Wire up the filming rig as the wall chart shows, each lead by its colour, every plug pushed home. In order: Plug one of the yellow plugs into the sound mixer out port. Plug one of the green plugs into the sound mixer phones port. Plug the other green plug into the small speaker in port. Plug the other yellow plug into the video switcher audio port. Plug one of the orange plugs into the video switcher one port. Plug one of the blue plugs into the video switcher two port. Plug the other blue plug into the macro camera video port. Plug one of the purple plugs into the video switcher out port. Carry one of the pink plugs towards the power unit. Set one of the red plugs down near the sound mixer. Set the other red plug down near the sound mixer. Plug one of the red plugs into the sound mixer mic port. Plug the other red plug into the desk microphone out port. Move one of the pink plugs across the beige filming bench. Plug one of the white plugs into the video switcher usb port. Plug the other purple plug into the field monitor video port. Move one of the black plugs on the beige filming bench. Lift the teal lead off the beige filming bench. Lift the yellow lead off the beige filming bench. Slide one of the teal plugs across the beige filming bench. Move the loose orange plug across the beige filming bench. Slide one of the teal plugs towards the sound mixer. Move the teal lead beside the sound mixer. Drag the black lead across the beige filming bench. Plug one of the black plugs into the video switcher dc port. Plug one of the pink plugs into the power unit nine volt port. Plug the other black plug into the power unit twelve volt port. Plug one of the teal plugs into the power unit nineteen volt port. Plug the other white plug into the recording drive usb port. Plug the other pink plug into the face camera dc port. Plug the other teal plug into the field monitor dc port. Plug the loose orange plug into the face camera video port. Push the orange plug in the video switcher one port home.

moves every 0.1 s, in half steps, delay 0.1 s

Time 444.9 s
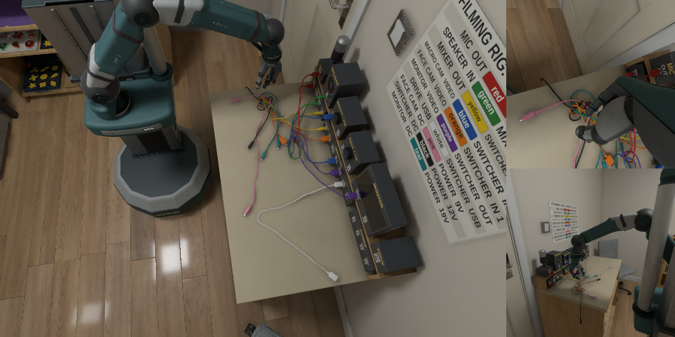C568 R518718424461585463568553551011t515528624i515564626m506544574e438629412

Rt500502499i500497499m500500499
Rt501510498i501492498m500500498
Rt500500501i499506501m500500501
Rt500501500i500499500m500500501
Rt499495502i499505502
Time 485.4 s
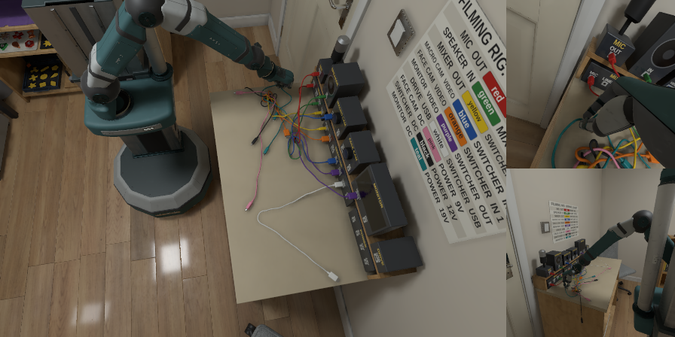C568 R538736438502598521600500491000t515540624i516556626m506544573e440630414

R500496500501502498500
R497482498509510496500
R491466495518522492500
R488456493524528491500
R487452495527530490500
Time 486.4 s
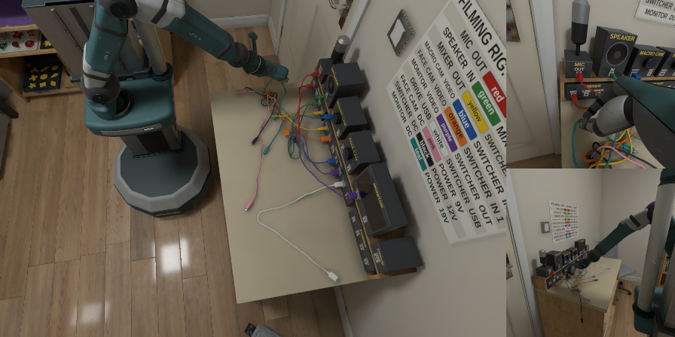C568 R535718437526583548590497456000t515540624i516556626m506544573e428622411

R494450483524520491500
R499452478519518491500
R500454477515514490500
R500460479512512491500
R499464481510510492500
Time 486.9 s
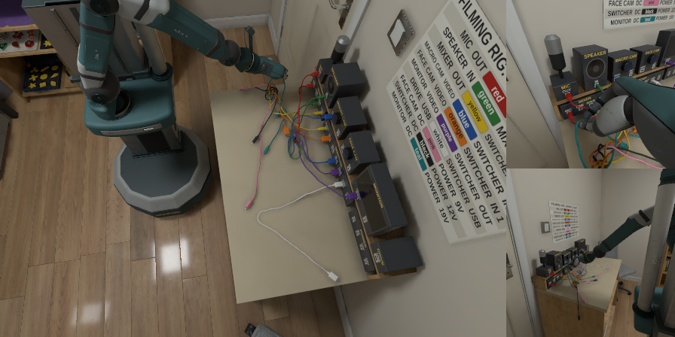C568 R535705432542570557581499441000t515540624i516556626m506544573e419617408

R499468481509508493500
R501470482509508493500t500498500i500501500m500500501
R501470482507508495500
R502480489
R500494496501502498500
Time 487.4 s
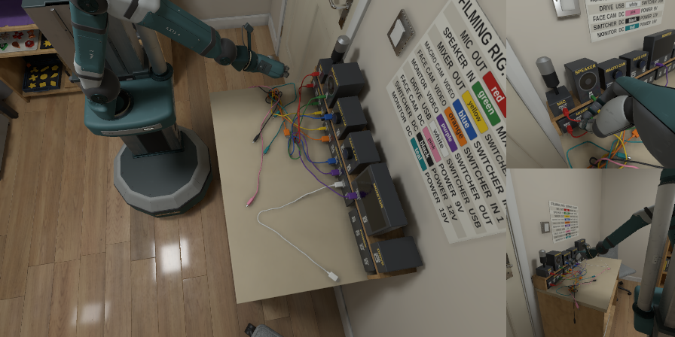C568 R535696428550563559576500435000t515539624i516556626m506544574e414615407

hold
hold
hold
hold
hold
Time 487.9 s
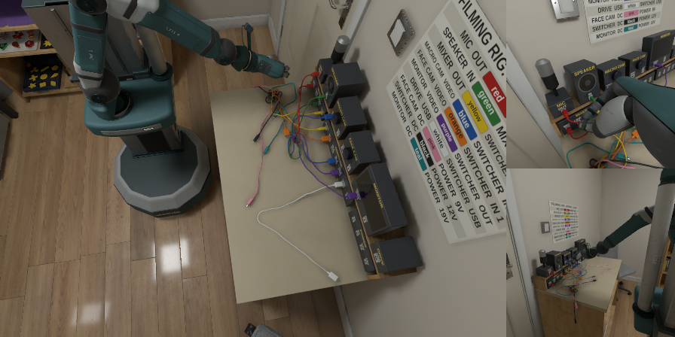C568 R535696428550563559576500435000t515538624i516556626m506544574e414615407

hold
hold
hold
hold
hold
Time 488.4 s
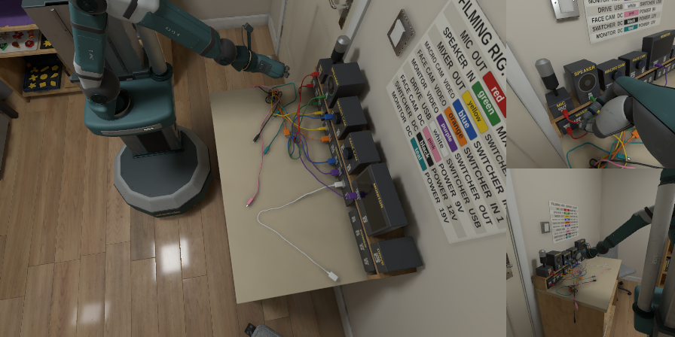C568 R535697428550563559576500435000t515538624i516556626m506544574e414615407

hold
hold
hold
hold
hold
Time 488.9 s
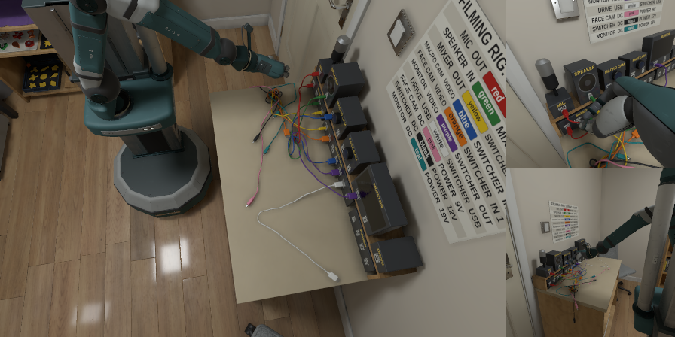C568 R535696428550563559576500435000t515538624i516556626m506544574e414615407

hold
hold
hold
hold
hold
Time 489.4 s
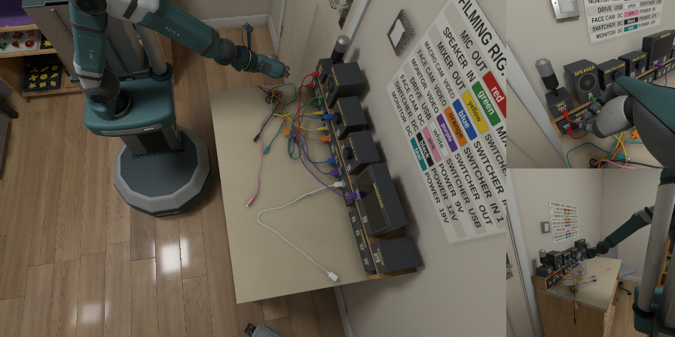C568 R535696428550563559576500435000t515538624i516556626m506544574e414615407

hold
hold
R500510493482490503500t500494500i499505500
R502522485461480507500
R503534479442466512500
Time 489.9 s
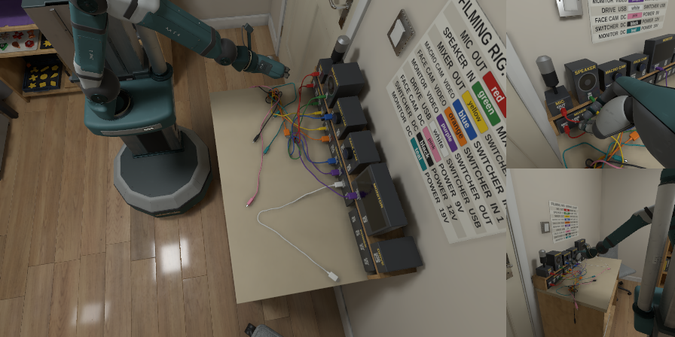C568 R535698427547569556579495439000t515536624i516558626m506544574e414615407

R503544474428456516500
R503548471423446517500
R503552471424442518500
R503554471425438517500
R503556471429434514500
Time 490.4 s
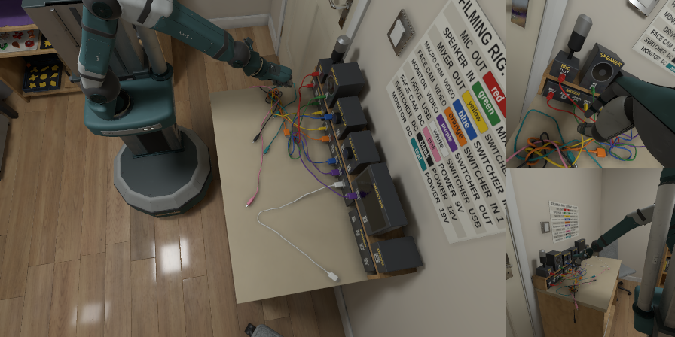C568 R535711418519597515598483487005t515532624i515560626m506544574e421618406

R503562474432434505500
R503570479435436492500
R502574480438440483500
R502570480443448478500
R502556485453458482500
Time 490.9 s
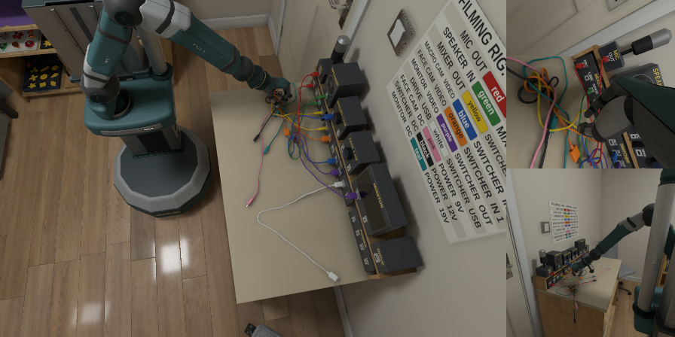C568 R536729411528591468587491549005t515532624i515560626m506544574e431623406

R502542489464470486500
R501524494481484493500
hold
R500500500498500499500
hold
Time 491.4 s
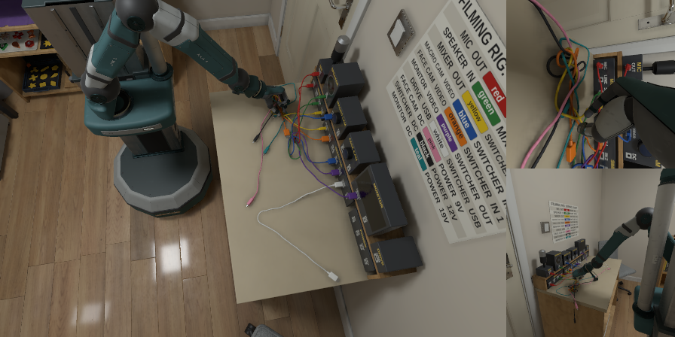C568 R537736408542579456575497566005t515532624i515560626m506544574e437627407

R498498499500500500500
R500500500
R502514501503502499500
R503526502504502498500
R502532501504502498500
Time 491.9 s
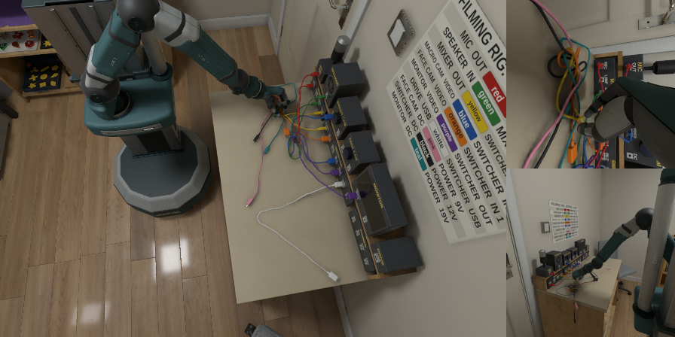C568 R538738408542580456576496565005t515532624i515560626m506544574e437628407

R500530500
R500522500
R500516500
R499508502i500501500
R497504501
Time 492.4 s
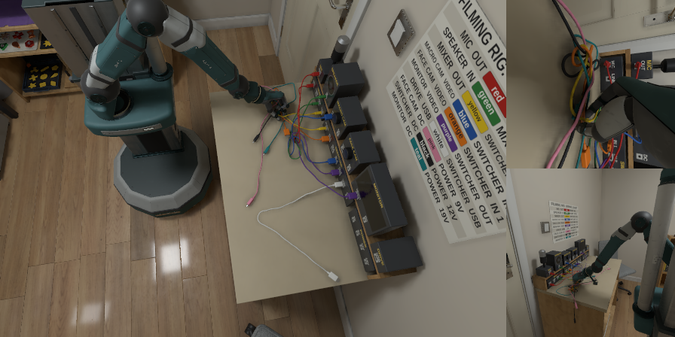C568 R538743408542580457576494564005t515532624i515560626m506544574e442631407

hold
R500502500500500500500i500501500
R500502500
Ri500501500
hold
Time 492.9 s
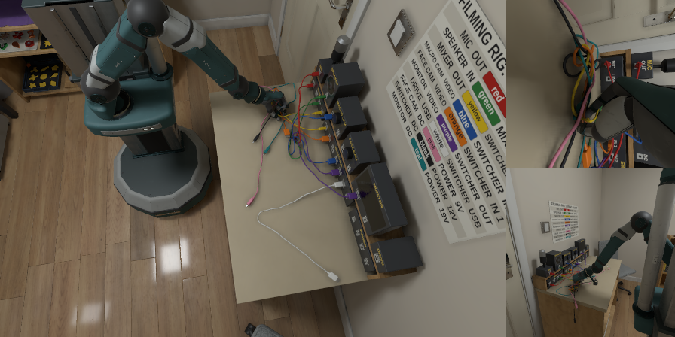C568 R538744408543579457576494564005t515532624i515561625m506544574e442631407

hold
R502502504
R504502505i500501500
R506502506
R506502506i500502500
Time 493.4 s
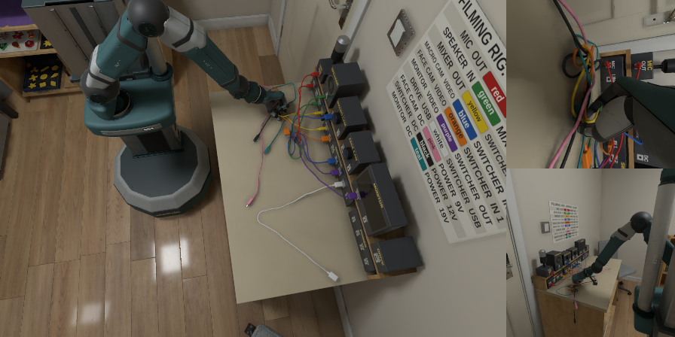C568 R538744409543580457576494564005t515532624i516560625m506544574e442632407

hold
R502502504500500500500i500504501
Ri499504501
Rt501502500i499503501
Rt501506498i500497499m500500498
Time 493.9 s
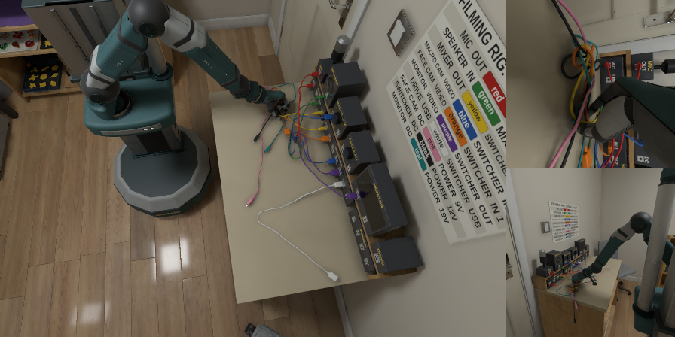C568 R539744409543580457576494565005t514532624i516560625m506544574e442632407

Rt502507498i501496499m500500497
Rt501505499i500497499m500500497
Rm500500497
Rm500500497
Ri500499500m500500497
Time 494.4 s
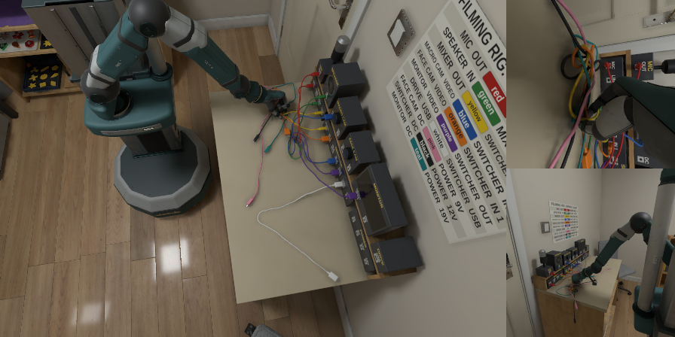C568 R539744409543580457576494565000t516538623i516558624m506544571e442632407

Rt500499500i500500501m500500497
Rt500501500i500499500m500500499
Rt500507498i501493498m500500499
Rt501514496i502486495m500500498
Rt502513495i503485494m500500497
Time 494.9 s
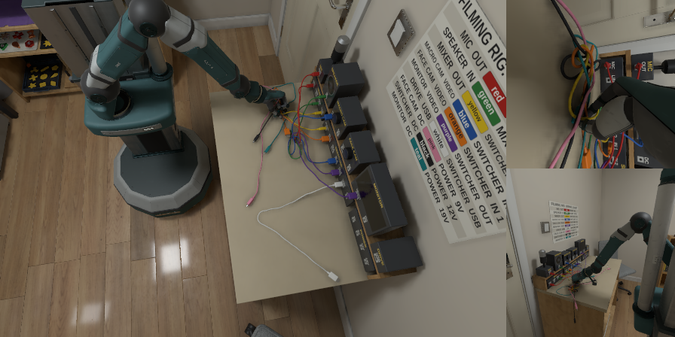C568 R539744409543580457576494565000t515541623i516557624m506544568e442632407

Rt501512496m500500497
Ri502487495m500500497
Rt501511496m500501498
Rm500501498
Rt501512495i502486494
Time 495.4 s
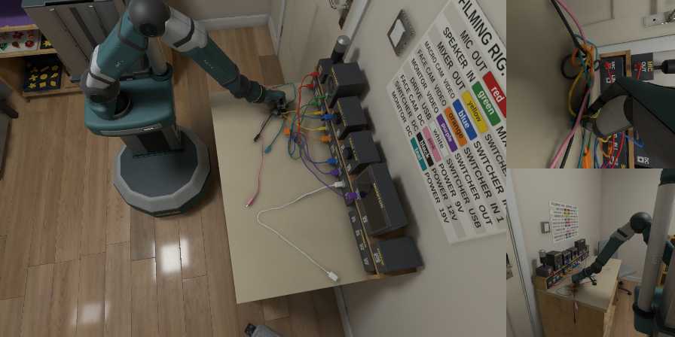C568 R539744409543580457576494565000t516543622i516555624m506545564e442632407

hold
hold
R499490497505504507500
R499480495511510513500
R500474493513514517500
R500472493513514517500
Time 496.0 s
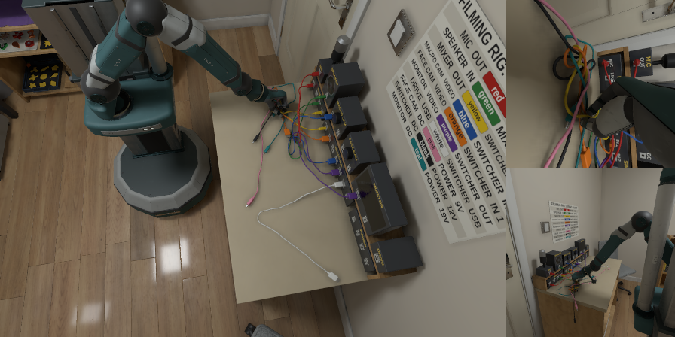C568 R538742409536584459579496561000t516543622i516555624m506545563e441631407

R501472494511514516500
R499476495511512513500
R499486497507508509500
hold
hold
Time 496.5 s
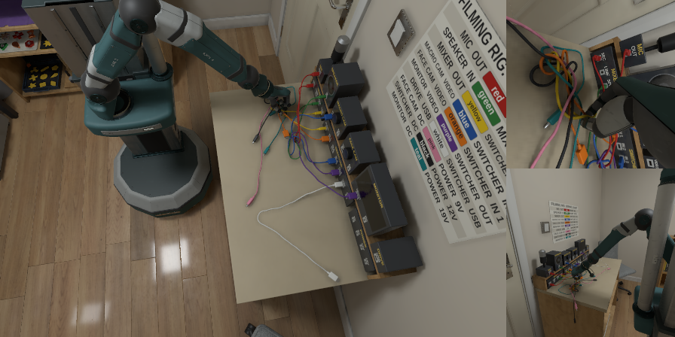C568 R538737408522591464585500552000t516543622i516555624m506545563e438628406

hold
R498498499
R498496499502502501500
R499484497508508502500
R501468494511516504500
R501460491515520506500
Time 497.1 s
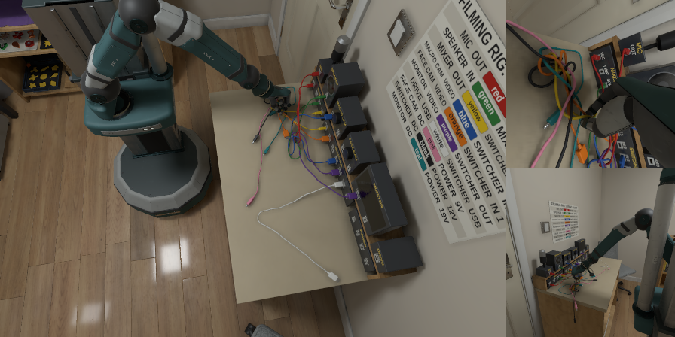C568 R538736408521592465586500550000t516543622i516555624m506545563e438628406

R501458491516520505500
R500458493516520505500
R500456493515522506500
R501456491515522506500
R498458492515522506500
